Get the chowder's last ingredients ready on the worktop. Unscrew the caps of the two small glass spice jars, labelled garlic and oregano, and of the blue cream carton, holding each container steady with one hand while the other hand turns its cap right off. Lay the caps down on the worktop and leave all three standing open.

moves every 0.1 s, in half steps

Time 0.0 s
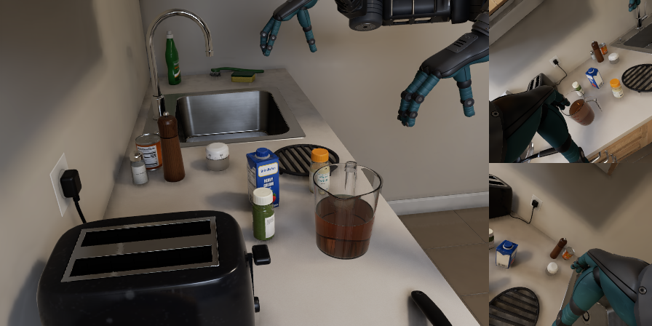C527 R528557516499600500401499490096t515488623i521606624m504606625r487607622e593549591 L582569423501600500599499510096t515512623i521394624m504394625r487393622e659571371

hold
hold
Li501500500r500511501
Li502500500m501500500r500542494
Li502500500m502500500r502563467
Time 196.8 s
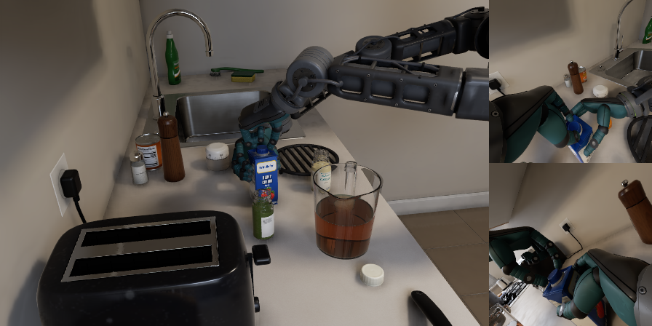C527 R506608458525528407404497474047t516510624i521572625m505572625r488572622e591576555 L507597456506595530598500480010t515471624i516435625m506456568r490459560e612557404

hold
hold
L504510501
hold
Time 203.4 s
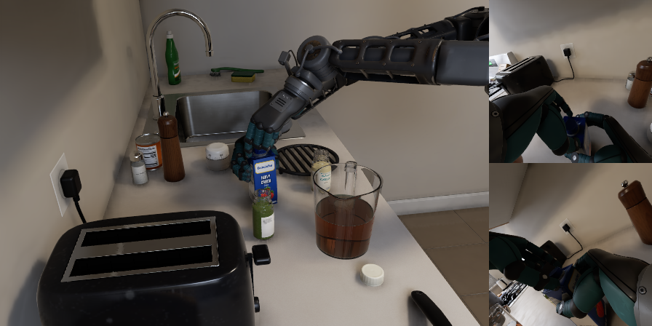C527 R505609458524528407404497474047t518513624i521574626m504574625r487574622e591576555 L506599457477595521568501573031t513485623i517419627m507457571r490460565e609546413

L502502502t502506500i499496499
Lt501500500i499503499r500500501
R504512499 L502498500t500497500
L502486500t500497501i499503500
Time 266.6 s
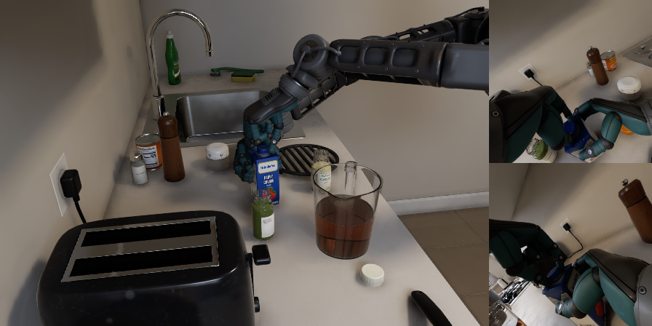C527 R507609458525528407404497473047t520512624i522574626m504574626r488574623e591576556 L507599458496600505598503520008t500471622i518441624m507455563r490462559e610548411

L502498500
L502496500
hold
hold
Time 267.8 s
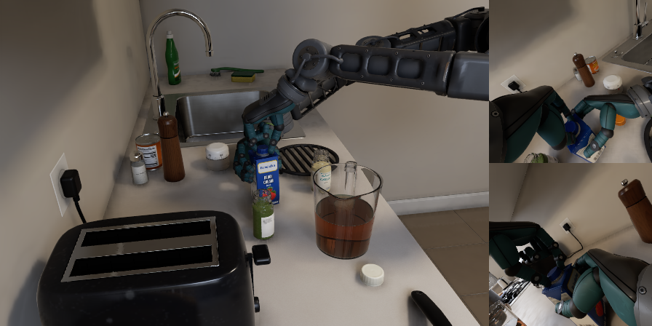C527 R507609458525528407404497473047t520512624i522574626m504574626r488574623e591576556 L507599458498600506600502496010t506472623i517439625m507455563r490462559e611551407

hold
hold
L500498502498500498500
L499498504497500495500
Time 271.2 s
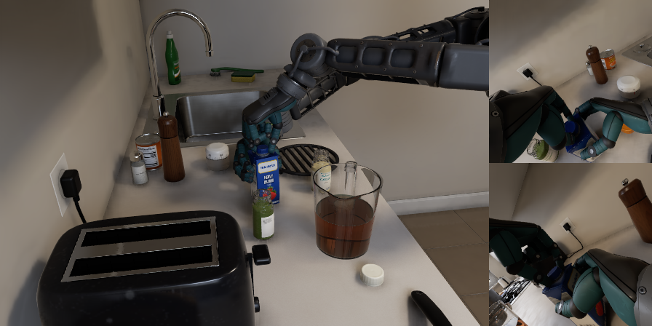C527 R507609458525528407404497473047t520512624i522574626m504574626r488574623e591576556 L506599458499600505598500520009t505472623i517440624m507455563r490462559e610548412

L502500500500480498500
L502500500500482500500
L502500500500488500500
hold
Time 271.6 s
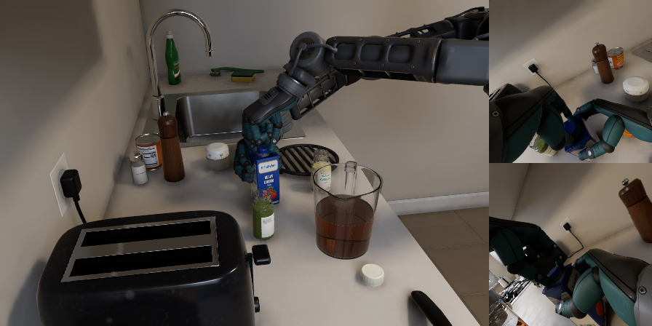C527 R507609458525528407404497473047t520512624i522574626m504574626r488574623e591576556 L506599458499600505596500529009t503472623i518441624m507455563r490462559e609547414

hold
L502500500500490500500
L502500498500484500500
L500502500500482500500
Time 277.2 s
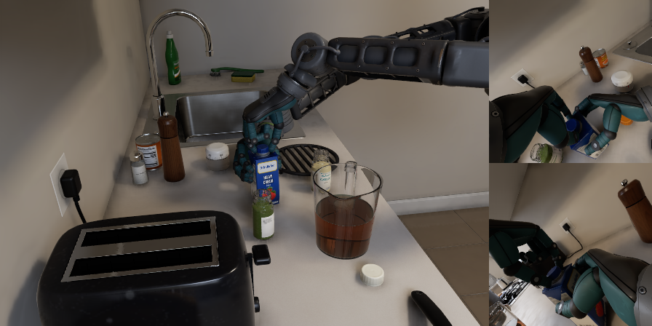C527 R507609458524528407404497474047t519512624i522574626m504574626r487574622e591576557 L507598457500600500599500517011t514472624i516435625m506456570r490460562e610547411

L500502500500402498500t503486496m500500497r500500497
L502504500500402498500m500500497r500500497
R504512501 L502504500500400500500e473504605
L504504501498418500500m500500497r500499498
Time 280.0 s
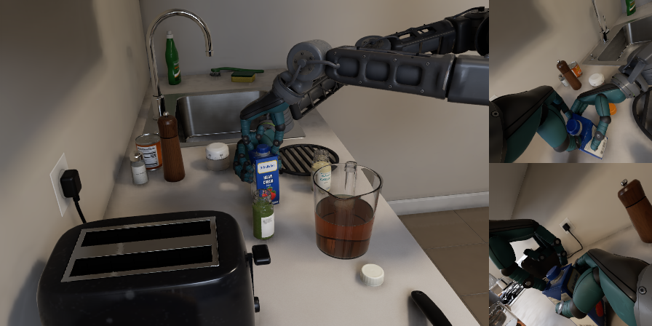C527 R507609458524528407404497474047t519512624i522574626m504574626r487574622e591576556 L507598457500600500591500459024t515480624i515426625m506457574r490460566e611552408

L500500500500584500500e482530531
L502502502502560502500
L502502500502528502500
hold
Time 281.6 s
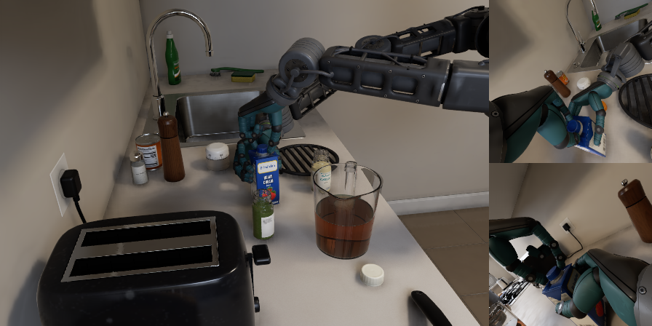C527 R507609457524528407404497474047t519512624i522574626m504574626r487574622e591576556 L507598457500600500585500447014t514474625i515435626m507457574r490460566e609555410

L502500498500418498500t501489498i501508498m500500497r500500498e515454484
L502500500500414500500t502484496i502512496r500500497
L502500500500410500500i502513496m500500497
L502500502500404498500t502485496i502514496m500500497r500500497
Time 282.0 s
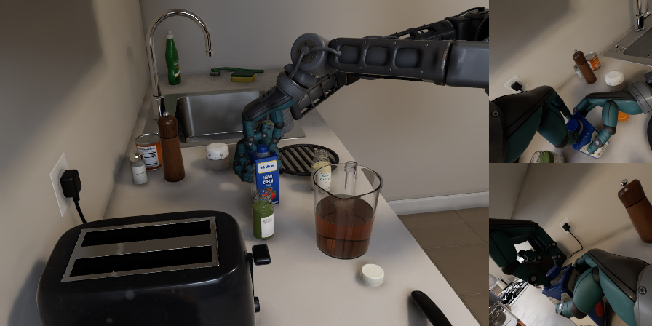C527 R507609458524528407404497474047t519512624i522574626m504574626r487574622e591576556 L507597456500600500600500505010t514471624i516435625m507457571r490460563e611547410

L502498500500400498500m500500497r500500497
L502498500500398500500m500500497e475482581
R504510501 L502498500500398500500t503485496m500500497r500500497
L500498500500400500500
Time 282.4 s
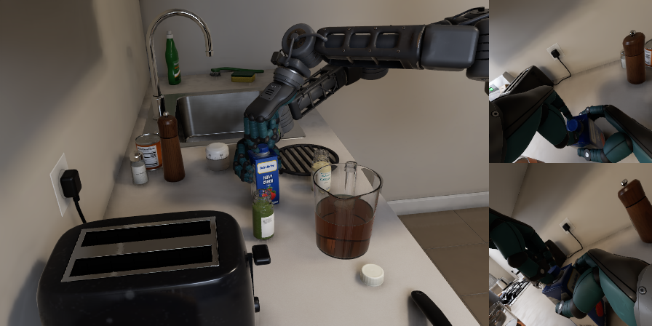C527 R507609458524528407404497474047t519512624i522574626m504574626r487574622e591576556 L507597456500600500573500568011t514472624i516436625m507456567r490460559e606543425

Rt497538490m501488496r501494499 L502500500500424498500m500500497r500499497
R504512501 L504500501500460498500
Lt504484496m500500497
Lm500499498r500499499
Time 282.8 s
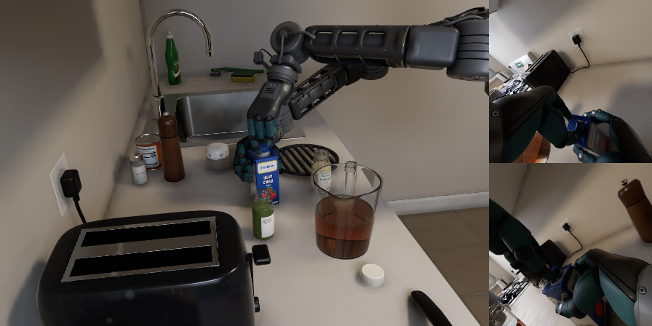C527 R507609457524528407404497474047t519512624i522574626m504574625r488574622e591576556 L508597456500600500553500585011t514472624i516436625m507456564r490459557e604546437

Lt503485496i501512496
L500502500t501493498i501506498
L500504500t499500500i501500500m500501501r500501501
L500506500t499502500i500498500
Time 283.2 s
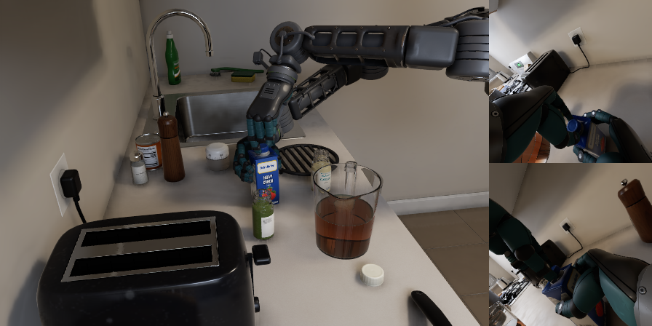C527 R507609458524528407404497474047t519512624i522574626m504574625r488574622e591576556 L507597456500600500553500585013t514474625i516435625m507456564r490459557e604546437

L502508500t500504500i500495500
L502506500500524500500t501508499i500491500m500500503r500501503e504488468
L502504500500560502500i500493500m500500506r500501505
L500500498500586502500t501504500m500500506r500501506
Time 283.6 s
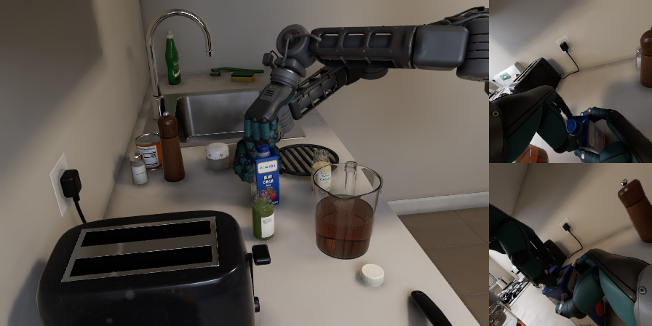C527 R507609458524528407404497474047t519512624i522574626m504574625r488574622e591576556 L507598456500600500568500574023t515480624i516427625m507457567r490460560e605544430

L502500500500594500500t500500501m499500506r500500505e527492403
L501498504502596500500t500499500m499500504r500500504
L502498502502596500500t500499500m500500503
L500500500502594502500
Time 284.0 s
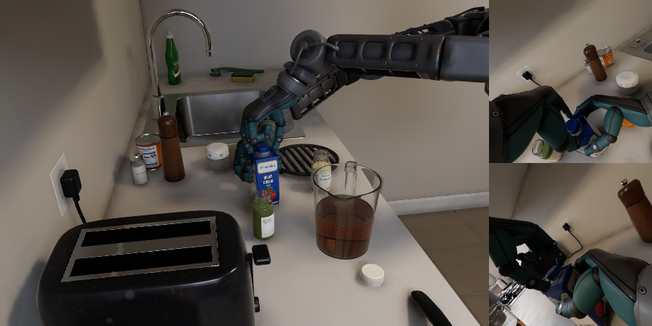C527 R507609458524528407404497474047t519512624i522574626m504574625r488574622e591576556 L507598457501600499600499508024t515480624i515426625m506457574r490460566e610545413

L500500500502592502500e511532461
L500500500502588500500
L500498500502586500500
L502500502502578502500
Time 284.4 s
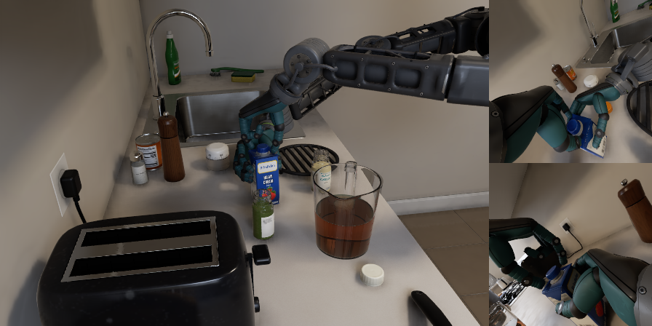C527 R507609458524528407404497474047t519512624i522574626m504574625r488574622e591576556 L507597457500600500586500449024t515480624i515426625m507457574r490460566e610553408

L502502502500550502500
hold
hold
hold
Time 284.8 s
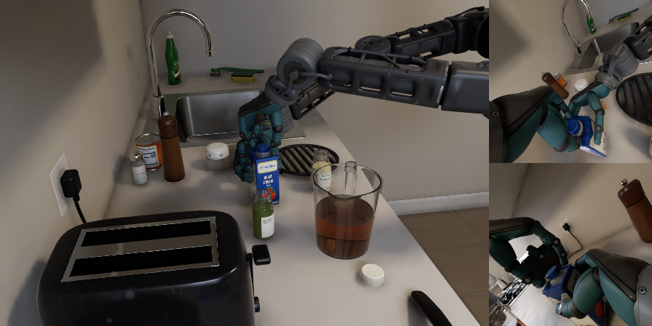C527 R507609458524528407404497474047t519512624i522574626m504574625r488574622e591576556 L507598457500600500577500437024t515480624i515426625m507457574r490460566e609556411

Lt500495500i500504500
hold
Rt498538490 L502500498500498500500t500495500
Lt500496500i500504500
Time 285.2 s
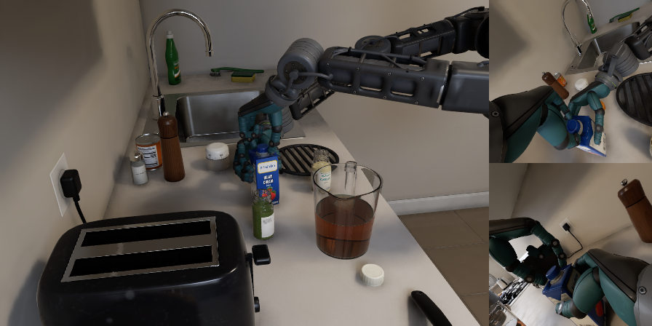C527 R507609458524528407404497474047t519512624i522574626m504574625r488574622e591576556 L507598457500600500578500437017t515475624i516430625m507457574r490460566e609556411

L502500500500498500500t500496500
L502502502500494500500t500496500i500504500
L502500500500466498500t500496500i500504500
L502500498500436498500t500501500e513460482
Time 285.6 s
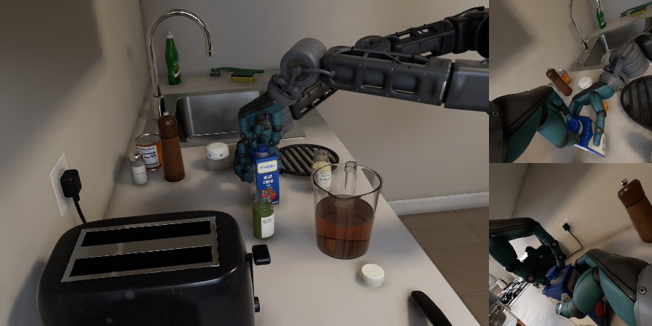C527 R507609458524528407404497474047t519512624i522574626m504574625r488574622e591576556 L507597457501600500587500450012t515473625i516433625m507457574r490460566e610555409

L502498500500420500500t500497499i500502499
L502500500500414500500t501491498i501507498m500500498r500499498
L502500502500412498500t501485496i501512497m500500497r500500497
L502498500500406498500t501485496i501512497m500500497r500500497
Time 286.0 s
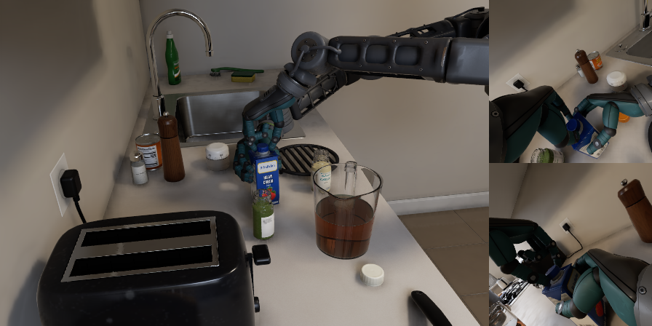C527 R507609458524528407404497474047t519512624i522574626m504574625r488574622e591576556 L507597456501600500600499508010t515471624i515435625m507457572r490460564e611546410

L500498500500398500500i502513496m500500497r500500497
L500498500500394500500m500500497r500500497e474482589
L502500500500404498500m500500497r500500497
L502498500500440500500m500500497r500500497
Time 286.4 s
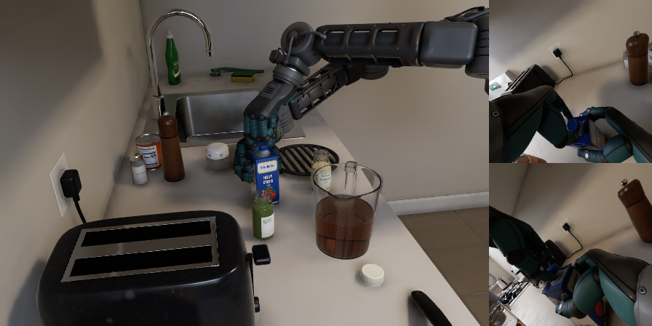C527 R507609458524528407404497474047t519512624i522574626m504574625r488574622e591576556 L507596456500600500573500569010t514471624i516435625m507457568r490460560e606542426

hold
Li501512497m500500497r500499498
Rt499538490m499489497
L504494499
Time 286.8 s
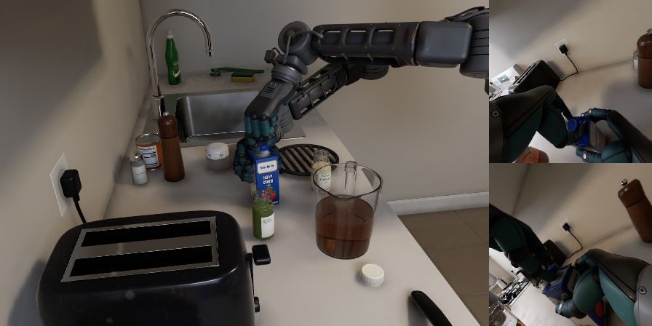C527 R507609457524528407404497474047t519512624i522574626m504574625r488574622e591576556 L507596456499600500570500572010t514471624i516435625m507456565r490459558e605543429

L512472492t503485496m500499498r500499499
L526452480500500498500
L554460459e531460430
L575490442t501486496i502513496m500499499r499499499e544466400
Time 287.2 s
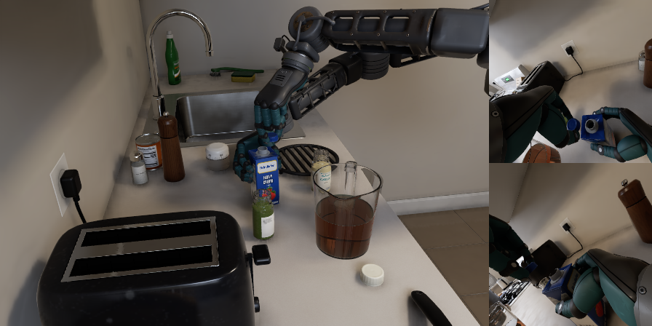C527 R506609458524528407404497474047t519512624i522574626m503574625r488574622e591576556 L514589451500600500570500572011t516471624i515434625m507455563r490458557e609538422

L575534442e542488404
L556568457498500498500e526512432
L530596481e506532467
L509604494e492542490
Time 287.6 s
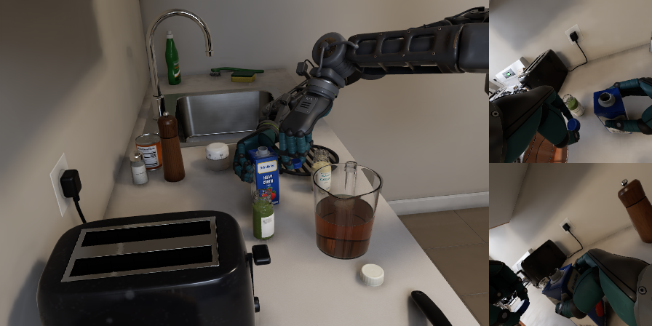C527 R507609457524528407404497474047t519512624i522574626m503574625r488574622e591576556 L524600443501600499570500572011t515471624i515435625m507455562r489457556e614538407

L500600502e487540502
L500588502e486534508
L502574502
L502562502
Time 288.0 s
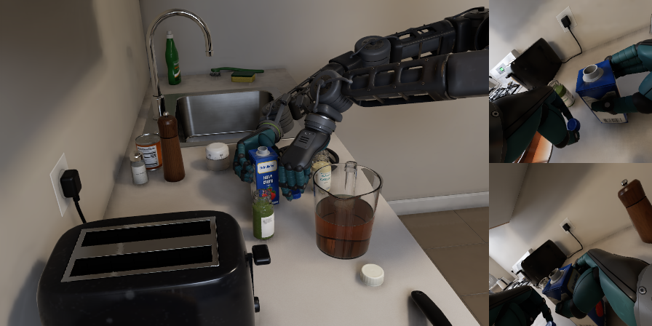C527 R507609458524528407404497474047t519512624i522574626m503574625r488574622e591576556 L524619443501600499570500572011t515471624i515435625m507455562r489457556e612546408

L502548500
L500538500
L502522500
hold
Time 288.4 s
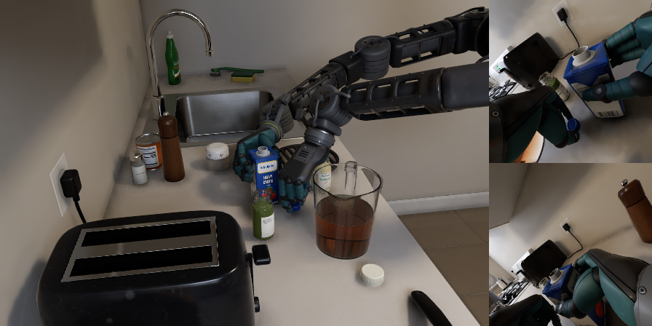C527 R507609458524528407404497474047t519512624i522574626m503574625r488574622e591576556 L524626443501600499570500571011t515471624i515435625m507455562r489457556e611550408

hold
hold
hold
hold
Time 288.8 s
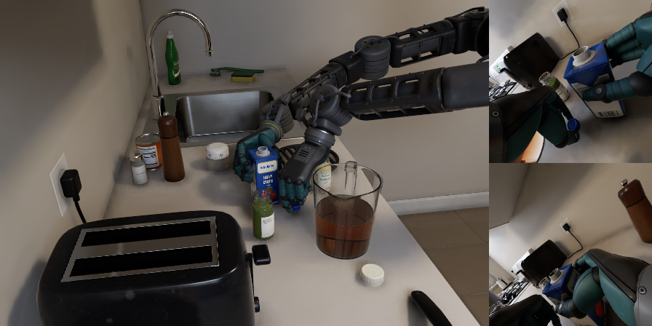C527 R507609458524528407404497474047t519512624i522574626m503574625r488574622e591576556 L524626443501600499570500571011t515471624i515435625m507455562r489457556e611550408

L500500500
hold
hold
hold
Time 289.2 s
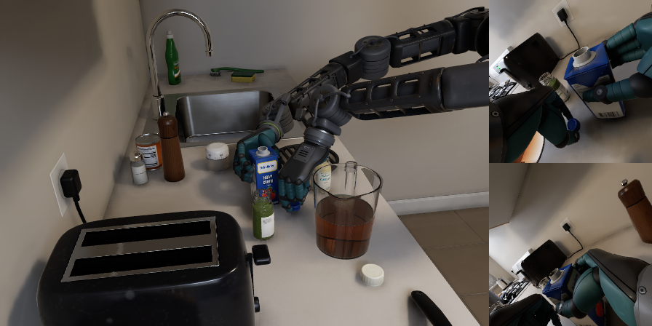C527 R507609458524528407404497474047t519512624i522574626m503574625r488574622e591576556 L524626443501600499570500571011t515471624i515435625m507455562r489457556e611550408

L502504502
L502508502
L502510500
L502510498
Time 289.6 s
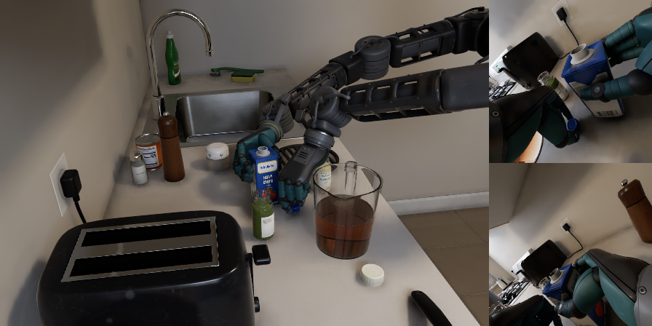C527 R507609458524528407404497474047t519512624i522574626m503574625r488574622e591576556 L524627443501600499570500571011t515471624i515435625m507455562r489457556e611551409

L502510500
L502512500
L502512500
L502502500
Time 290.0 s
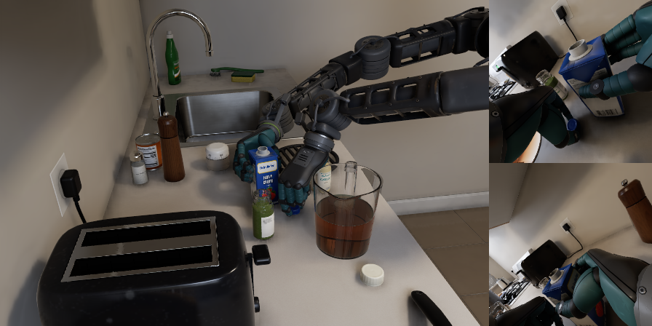C527 R506609457524528407404497474047t519512624i522574626m503574625r488573622e591576556 L523629443501600499570500572011t515471624i515435625m507455562r489457556e610551409

hold
hold
hold
hold
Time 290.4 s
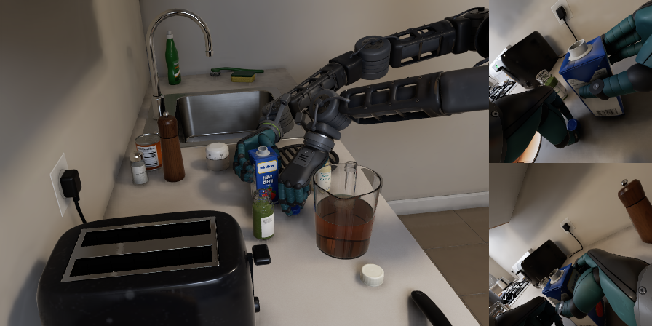C527 R507609457524528407404497474047t519512624i522574626m503574625r488574622e591576556 L524629443501600499570500572011t515471624i515435625m507455562r489457556e610551409

hold
R504510503t498534493i499480495m501490497r500495499 L504500501502498500500t500487497i502512497
Rt499516498i499491498m501495499r500498500 Lt500494499i501505499
R504508501t500499500i500501500m500501500r500501500 L502502500500498500500t500501500i500499500
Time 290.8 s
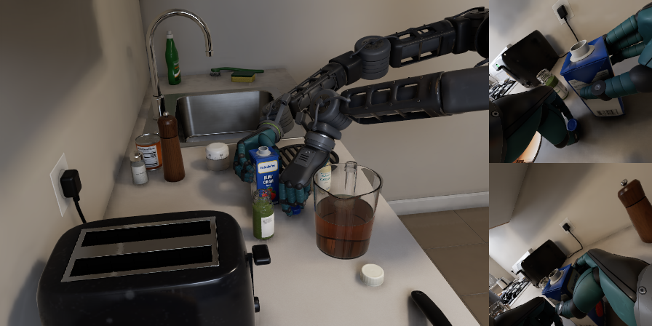C527 R507609458524528407404497474048t519511624i522574625m504574625r488574623e591576557 L524629443501600500569499572012t514471624i516435625m507455562r489457556e611551408

Rt500498500i500503500m499503500r500503500 L500496500t501503500i500498500
R502504500t500497500i500505500m499505500r500505500 L502468500t501504500i500496500
R501500504t498492500i499513500m500513500r500512499 L502432500t501509500i500491500m500501504r500501503
R493486527t497484499i499522499m500521499r500521499 L500402500t500508500i499493500m500501506r501502506e511454494
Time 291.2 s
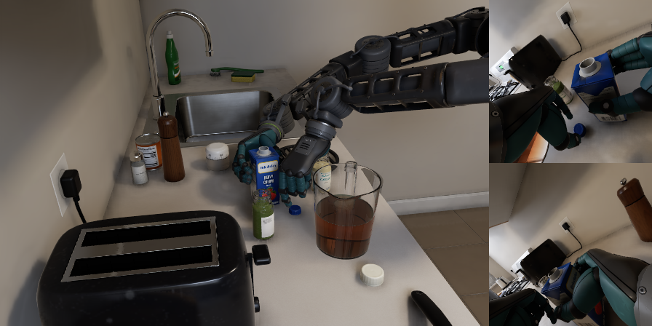C527 R507610458525528407404498474066t519504624i522585626m503584626r488584622e591576557 L524620443501600500569500573022t516478625i516427625m507455565r489458558e611549408

R484476554t496489500i499516500m501516500r500517499 L500388500m500500506r501503507e513448496
R478462579t497496500 L500382502m499500506r500501505e514448499
R479454586 L502384498m499501505r500500504e516452499
R478438575t499502500i500499500 L508386491500504500500m500501504e520456491
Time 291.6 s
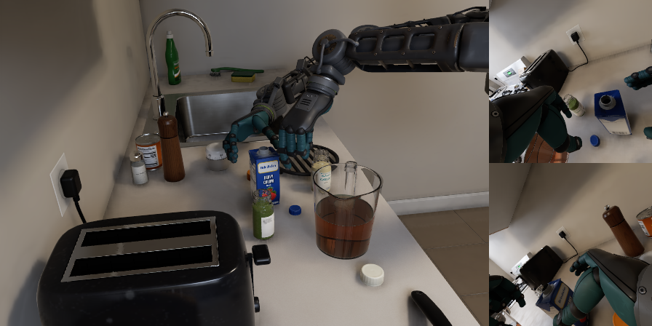C527 R503601474524528407403498474086t516496624i521597626m504597626r488597622e589570568 L524596443500600500569500572026t515482624i515425625m506456572r490459565e614538407

R484428558 L513390486500510500500m500500502r500500502e528458481
R489426541 L520406477500518500500m500500502e534464468
R490432533 L527422472500524500500m500500501
R493442525 L530438471500524500500
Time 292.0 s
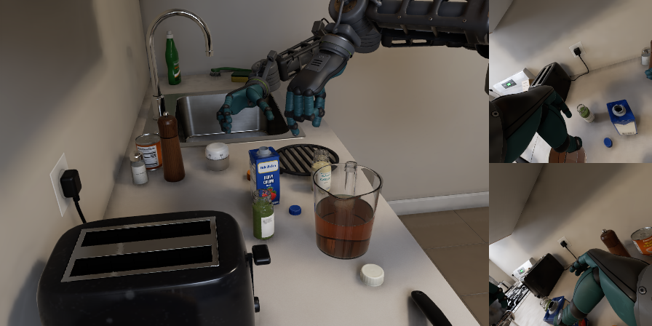C527 R500587482524528407404498474084t515497624i521596626m504597626r488597622e589561575 L529577439500600500578500563026t515482624i515425625m506457574r490460566e621531401

R495450519 L525448472500522500500
R495460517 L520460477500518500500
R496468513 L515468484502514500500
R499482508 L510484492500508500500
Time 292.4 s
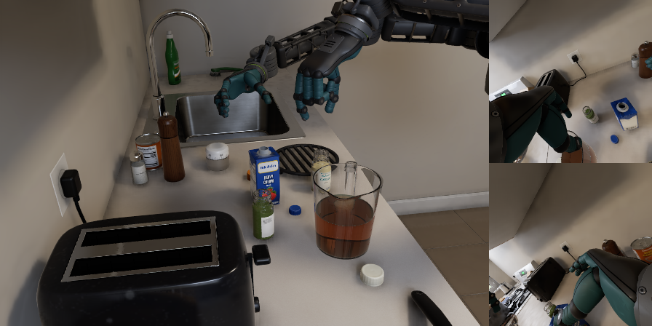C527 R500579485525528407404498474084t515497624i521596626m504597626r488597622e590556577 L532569434500600501585500553026t515482624i515425625m506457574r490460566e627530394

L503494496
hold
L500500500
hold
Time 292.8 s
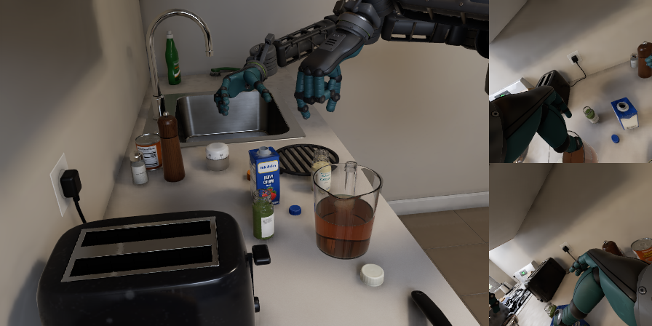C527 R499579486525528407404498474084t515497624i521596626m504597626r488597622e590555578 L533569434500600500585500553026t515482624i515425625m506457574r490460566e628529393

hold
hold
hold
hold
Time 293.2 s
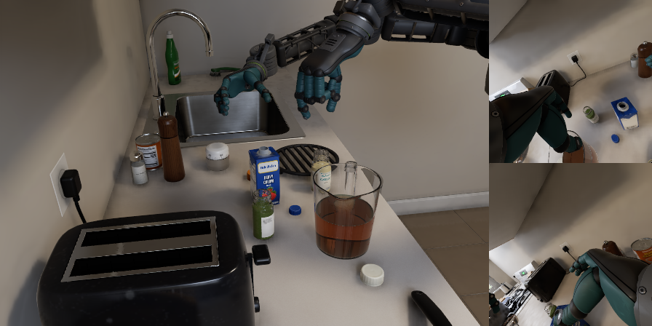C527 R499579485525528407404497474084t515497624i521596626m504597626r488597622e590555578 L533569434500600500585500553026t515482624i515425625m506457574r490460566e628529393

done
